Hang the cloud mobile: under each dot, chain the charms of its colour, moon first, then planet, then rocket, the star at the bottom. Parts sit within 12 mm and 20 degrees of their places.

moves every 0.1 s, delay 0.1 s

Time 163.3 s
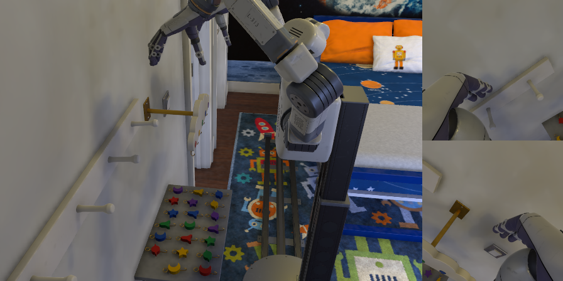C532 R499600560500600500401500513096t515488623i521606624m504606625r487607622l472604602e549580631 L480585478500600500599500487096t515512623i521394624m504394625r487393622l472396602e558592447

hold
R500498500 L500498500
R500493500e500493500 L500493500e500493500
R500486500e500485500 L500486500e500485500
R500478500e500478500 L500478500e500478500
R501473500e500476499 L501473500e499475502
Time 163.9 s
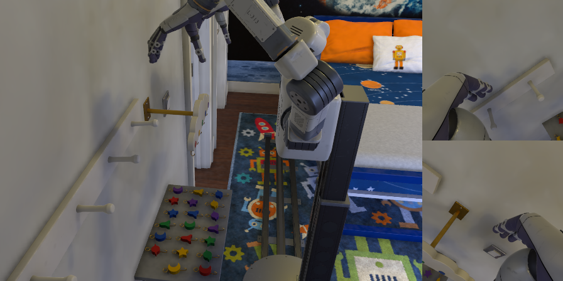C532 R499597560500600500401500513096t515488623i521606624m504606625r487607622l472604602e549578631 L480583478500600500599500487096t515512623i521394624m504394625r487393622l472396602e558589448

R501470500e500475498 L501470500e499473503
R500472500e501475499 L500472500e499474503
R500475500e500476500 L499475500e500476501
R499477500e500476500 L499477500e500476500
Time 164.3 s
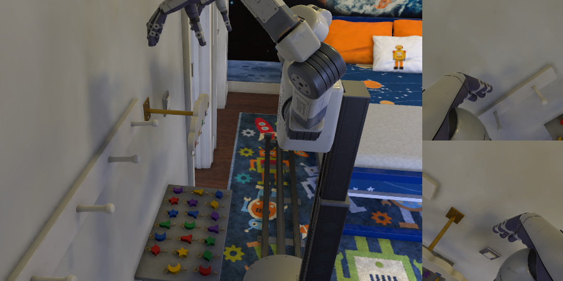C532 R499588560500600500401500513096t515488623i521606624m504606625r487607622l472604602e549568631 L480573478500600500599500487096t515512623i521394624m504394625r487393622l472396602e558579448

R500478500e500476501 L500478500e500477499
R500478500e500476501 L500478500e501477499
R500477500e500476500 L500477500e500477499
R500476500e500477500 L500476500e500476500
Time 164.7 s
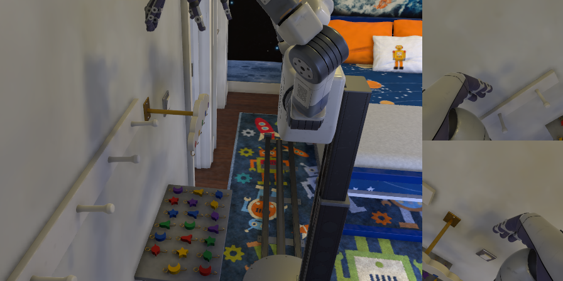C532 R499578560500600500401500513096t515488623i521606624m504606625r487607622l472604602e549559631 L480563478500600500599500487096t515512623i521394624m504394625r487393622l472396602e558570448

R500476500e500477500 L500476500e500477500
R500477500e500477500 L500478500e500477499
R500481500e499477502 L500482500e501479497
R500487500e499481503 L500487500e502484495
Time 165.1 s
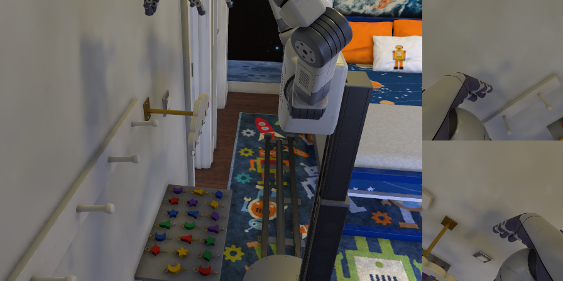C532 R499568560500600500401500513096t515488623i521606624m504606625r487607622l472604602e549550631 L480554478500600500599500487096t515512623i521394624m504394625r487393622l472396602e558561448

hold
hold
hold
hold
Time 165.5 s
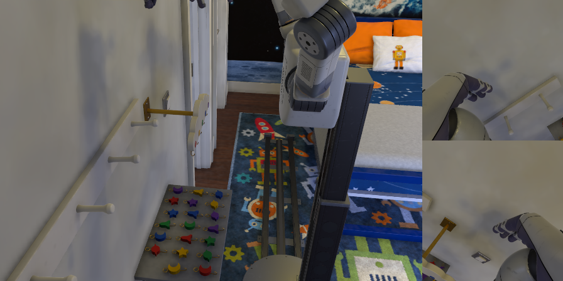C532 R500565560500600500401500513096t515488623i521606624m504606625r487607622l472604602e549545632 L480551478500600500599500487096t515512623i521394624m504394625r487393622l472396602e558557447

hold
hold
B500503500
B500510502
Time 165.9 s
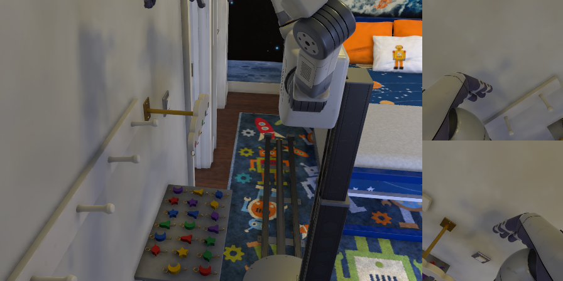C532 R499565560500600500401500513096t515488623i521606624m504606625r487607622l472604602e549545632 L480551479500600500599500487096t515512623i521394624m504394625r487393622l472396602e558557447

B500519503
B500529505
B500538506
B500546508
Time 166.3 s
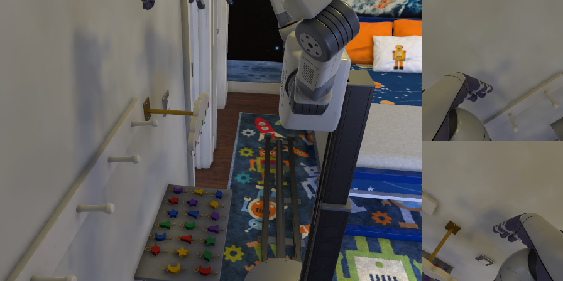C532 R499565555500600499401500512096t515488623i521606624m504606625r487607622l472604602e548545625 L480550473500600499599500488096t515512623i521394624m504394625r487393622l472396602e558557440

B501553509
B501559510
B501565510
B502569511
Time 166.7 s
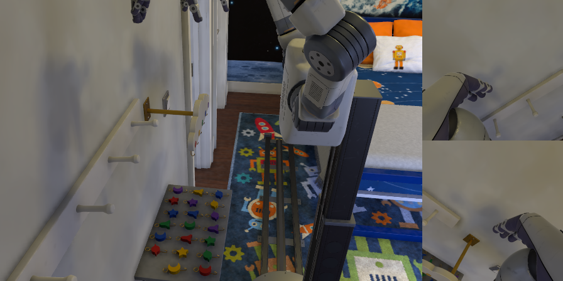C532 R495565526500600500400500509096t515488623i521606624m504606625r487607622l472604602e543545603 L479551444500600500600500490096t515512623i521394624m504394625r487393622l472396602e558557418

B503572511
B504572512
B504573512
B504573512
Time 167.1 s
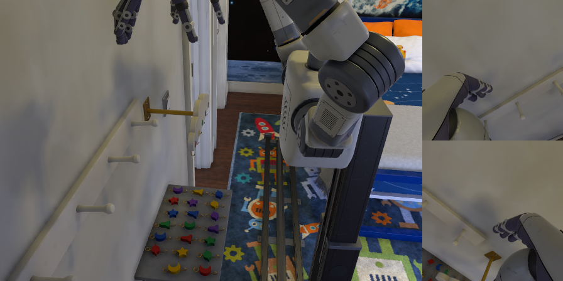C532 R491565493500600500400500506096t515488623i521606624m504606625r487607622l472604602e537545572 L478551410500600500600500494096t515512623i521394624m504394625r487393622l472396602e558557389

B505572512
B506568511
B506562510
B506557509
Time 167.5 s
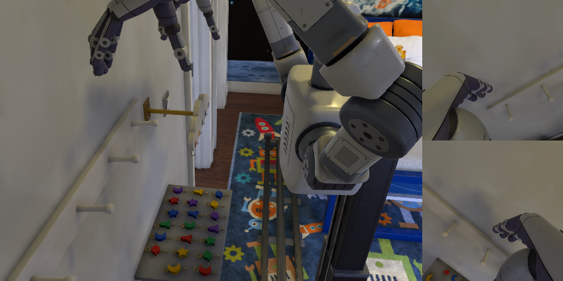C532 R488565461500600500400500503096t515488623i521606624m504606625r487607622l472604602e531545541 L477551378500600500600500497096t515512623i521394624m504394625r487393622l472396602e558557358

B505552509
B505544508
B504536506
B503527504
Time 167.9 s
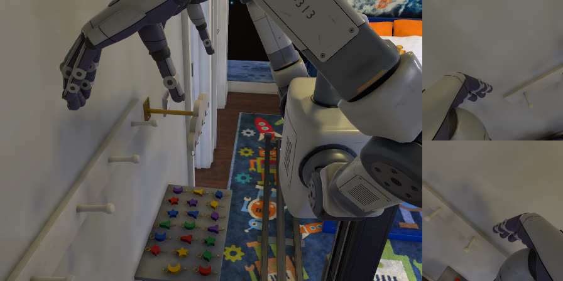C532 R485565438500600500400500500096t515488623i521606624m504606625r487607622l472604602e526545518 L476551355500600500600500499096t515512623i521394624m504394625r487393622l472396602e558557336

B502518503
B502508502
hold
hold
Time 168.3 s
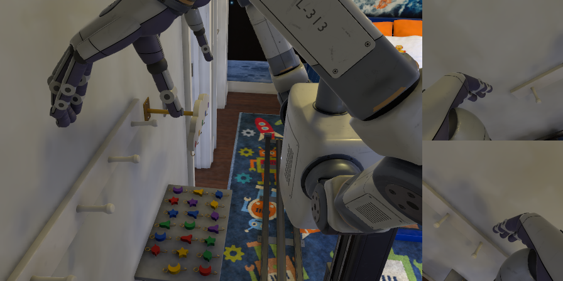C532 R485565430500600500400500500096t515488623i521606624m504606625r487607622l472604602e524545509 L476551347500600501600500500096t515512623i521394624m504394625r487393622l472396602e558557328

hold
hold
hold
hold
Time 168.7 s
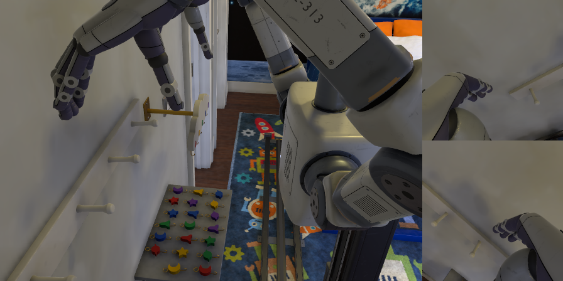C532 R485565433500600499400500500096t515488623i521606624m504606625r487607622l472604602e524545510 L476550350500600500600500500096t515512623i521394624m504394625r487393622l472396602e558557328

hold
hold
hold
hold
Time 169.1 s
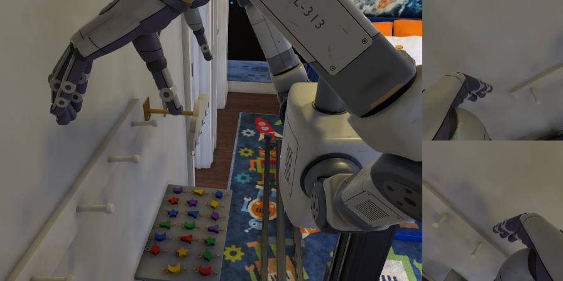C532 R484565432500600500400500500096t515488623i521606624m504606625r487607622l472604602e524545509 L476551348500600500600500500096t515512623i521394624m504394625r487393622l472396602e558557328

hold
Ri499500500m500496500
Ri497500500m500476497r500484501l500495502
Ri496500500m501449480r500456492l502471507
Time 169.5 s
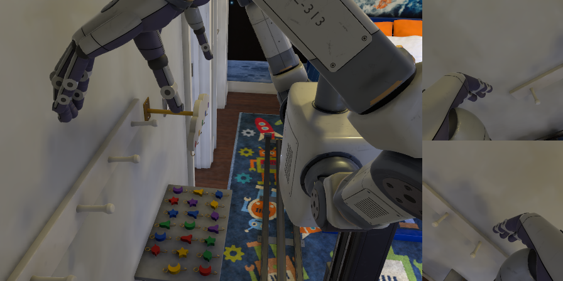C532 R485565432500600500400500500096t515488623i521606624m504606625r487607622l472604602e524545510 L476550349500600500600500500096t515512623i521394624m504394625r487393622l472396602e558557328

Ri495500500m502445456r502438465l506442491
Rm502465456r503451448l507441464
Rm501487472r503477457l505466455
Rr501496479l501492469
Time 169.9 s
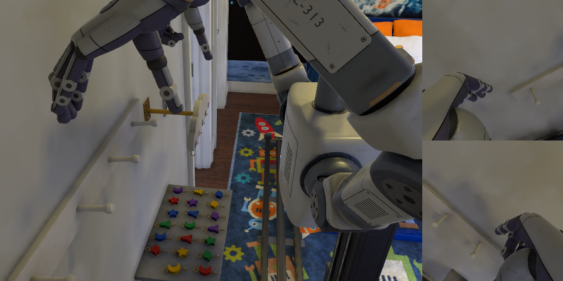C532 R484565432500600500400500500073t515488623i515605624m506545582r490540581l479540584e524545510 L476551349500600500600500500096t515512623i521394624m504394625r487393622l472396602e558557328

Rm500499495l500501486
Rr500501496l500500494
hold
Rr500500498
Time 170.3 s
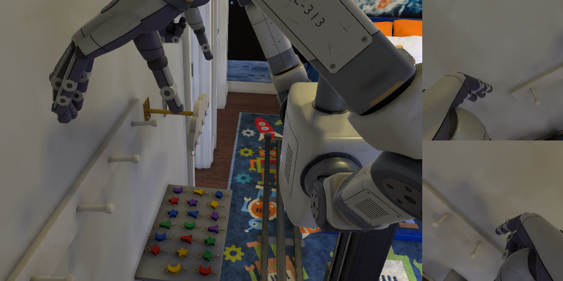C532 R484565432500600500400500500072t515488623i515605624m506544575r490540568l479539561e524545510 L476551349500600500600500500096t515512623i521394624m504394625r487393622l472396602e558557328

Rr500500499
hold
hold
hold
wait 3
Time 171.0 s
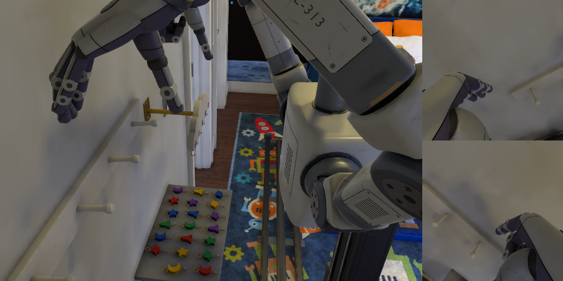C532 R484565432500600500400500500072t515488623i515605624m506544574r490540566l478539560e524545510 L476551349500600500600500500096t515512623i521394624m504394625r487393622l472396602e558557328

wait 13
R498510491501496496500t500503501i500494501
R495522481501491491500t500512502i500483502
R491539467502484485500t500511501i500483501
R488549458502480481500t500513500i500487500
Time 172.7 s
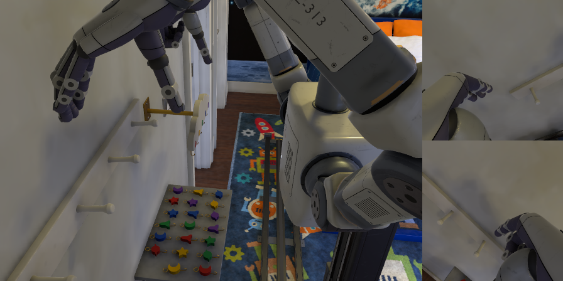C532 R484569429505600501400505495065t515491624i515598625m506544574r490540566l478539560e521547508 L477550349500600500600500500096t515512623i521394624m504394625r487393622l472396602e558557328

R489556454501478478500t500509500i500489500
R492556455500478478500t500511500i500493500e458533468
R500555458498478477500t500513500i500494500e462536471
R507554461496479476500i500495500
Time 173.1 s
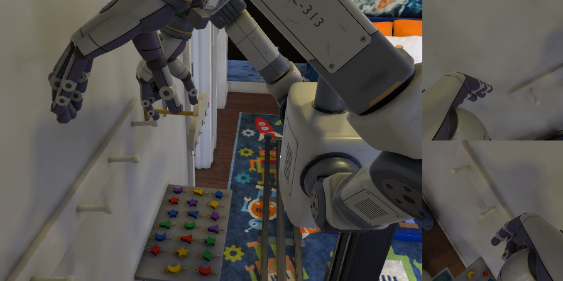C532 R482588413530595508410531469042t515506625i515582625m506544574r490540566l478539560e505557496 L476551348500600500600500500096t515512623i521394624m504394625r487393622l472396602e558557328

R513553464493480475500t500505500i500491500m500500499r500500499l501500499
R515550467492482475500i500498500m500499500l501500500
R518546470491483475500t500506499i500493499
R520542472490484474500t500502500i500502500e478546482
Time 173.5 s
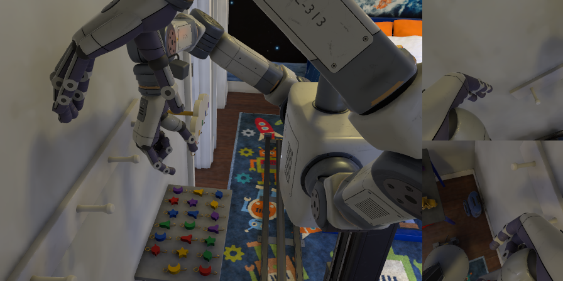C532 R487608399556581514437554444029t515515625i515574625m506544574r490540566l479539559e491574486 L477550349500600500600500500096t515512623i521394624m504394625r487393622l472396602e558557328

R523538475489486473500e483542485
R525533478488487473500m500501500
R527528481487489473500t500499500
R526523484487491473500
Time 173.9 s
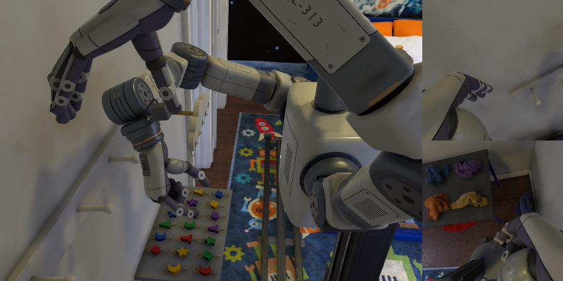C532 R496622389579559518471562427027t515517625i515576625m506543574r490540566l479539560e484592479 L476551348500600500600500500096t515512623i521394624m504394625r487393622l472396602e558557328

R524519487487492472500
R522515490487493471500
R520511493486495470500e497551497
R518508495487496470500e500544498
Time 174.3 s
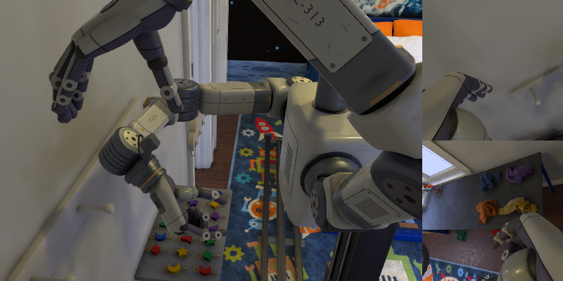C532 R506629384593530521502553415028t515517624i515576625m506544574r490540566l479539560e480614474 L476551349500600500600500500096t515512623i521394624m504394625r487393622l472396602e558557328

R515505499487497471500e502544500
R511504502488498470500
R507502505488499469500
R504501507489499469500
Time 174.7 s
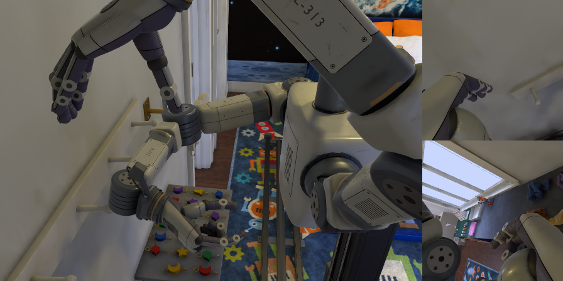C532 R512630383597495523523532408028t515517624i515576625m506544574r490540566l479539560e481633474 L476551349500600500600500500096t515512623i521394624m504394625r487393622l472396602e558557328

R499501511489500469500e512547507
R495502515490501470500e512541511
R491503518491501470500e515542513
R489505520491501469500e520547511
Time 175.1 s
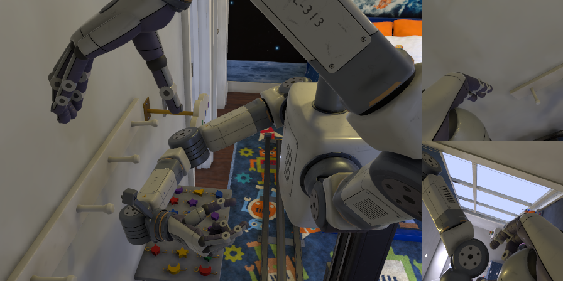C532 R512629386590464526531510406028t515517624i515576625m506544574r490540566l479539560e485651477 L476551349500600500600500500096t515512623i521394624m504394625r487393622l472396602e558557328

R485508523491501468500e524549513
R482511526491501469500e528548514
R480516531491501469500e534549516
R479519534491500469500e537546517
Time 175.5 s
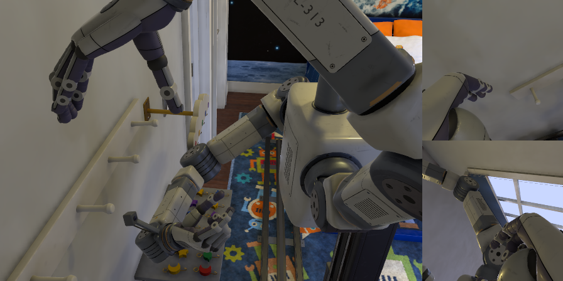C532 R506631396565431531528484405028t515517624i515576625m506544574r490540566l479539560e494670482 L476551349500600500600500500096t515512623i521394624m504394625r487393622l472396602e558557328

R479523537491500468500e538542520
R478525540491500468500
R479530544491500469500
R480536549490500469500
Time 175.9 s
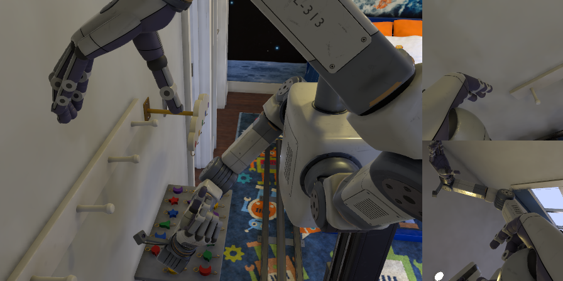C532 R496638410533414540516464408028t515517624i515576625m506544574r490540566l479539560e508686490 L476551349500600500600500500096t515512623i521394624m504394625r487393622l472396602e558557328

R482540553490499470500e543526529
R486539550490499473500e538519528
R492526534493499483500
hold
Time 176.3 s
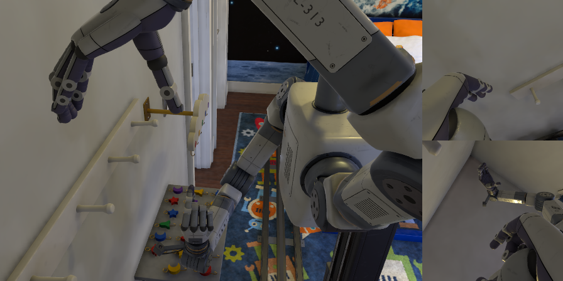C532 R488650427501413549501451413029t515517624i515576625m506544574r490540566l479539560e524697501 L476551349500600500600500500096t515512623i521394624m504394625r487393622l472396602e558557328

R499501501499500499500
hold
hold
hold
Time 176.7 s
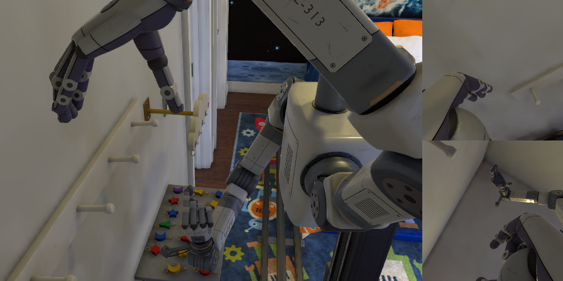C532 R486655434492415553496447415029t515517624i515576625m506544574r490540566l479539560e527698503 L476551349500600500600500500096t515512623i521394624m504394625r487393622l472396602e558557328

R496515521496500491500
R493531542492499482500
R494543556489499477500e538510531
R498542557488499478500e536506532
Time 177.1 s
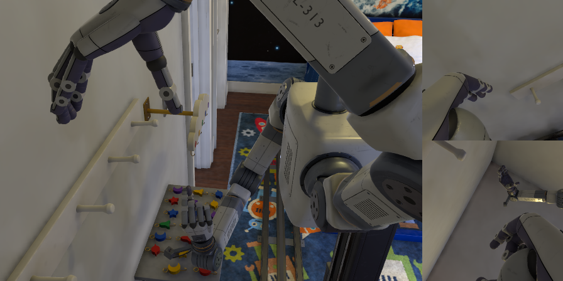C532 R484661440483419556490444417029t515517624i515576625m506544574r490540566l479539560e532700506 L476551348500600500600500500096t515512623i521394624m504394625r487393622l472396602e558557328

R500541557487499479500e534503531
R501541558486500480500e534501531
R503540558486500481500e532498531
R504539558486500482500e531495531
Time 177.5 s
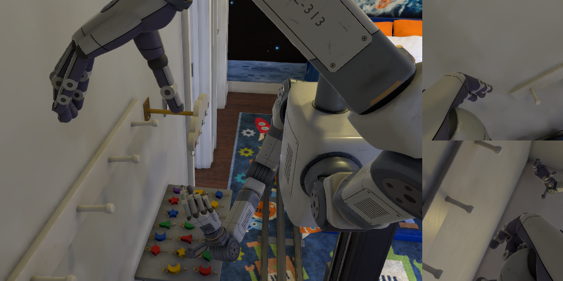C532 R483677463461437568474437427029t515517624i515576625m506544574r490540566l479539560e545701519 L476551349500600500600500500096t515512623i521394624m504394625r487393622l472396602e558557328

R506537558485500484500e529492530
R508536560484501486500e530490528
R509535561483501487500e536490525
R509533560482502487500
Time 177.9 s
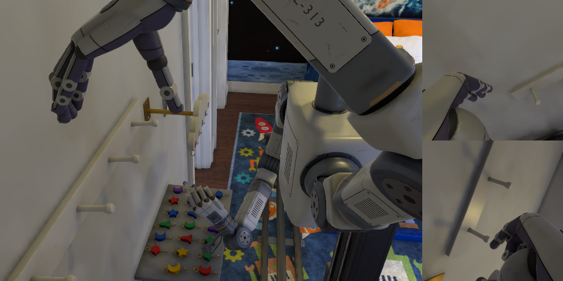C532 R484693486450461577459432439029t515517624i515576625m506544574r490540566l479539560e557699531 L476551349500600500600500500096t515512623i521394624m504394625r487393622l472396602e558557328

R509532560481502488500
R509531562481503489500e530484524
R508530563480504491500e528483522
R507529564479505493500
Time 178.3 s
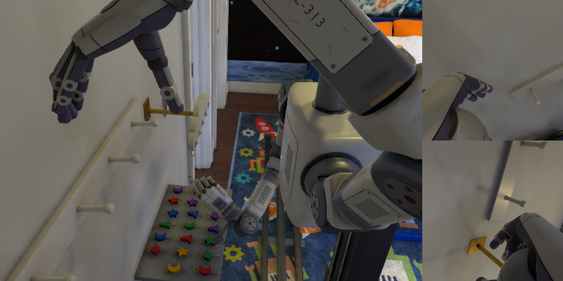C532 R487706510448489584447427457029t515517624i515576625m506544574r490540566l479539560e569693541 L476551349500600500600500500096t515512623i521394624m504394625r487393622l472396602e558557328

R505527565477506495500
R504527566475506496500
R502527565474508497500e507479524
R500526565473509499500
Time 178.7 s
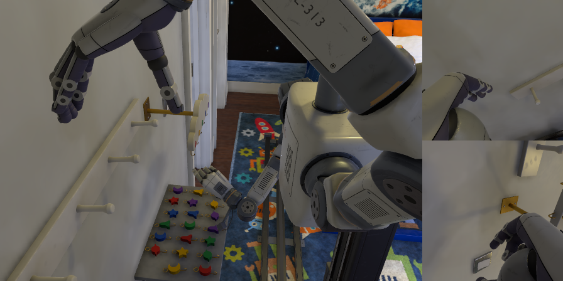C532 R490718535454519587438423484029t515517624i515576625m506544574r490540566l479539560e576686550 L476551349500600500600500500096t515512623i521394624m504394625r487393622l472396602e558557328

R497526565472511501500
R496526564471513504500
R494525559472514506500
R493526555471515507500
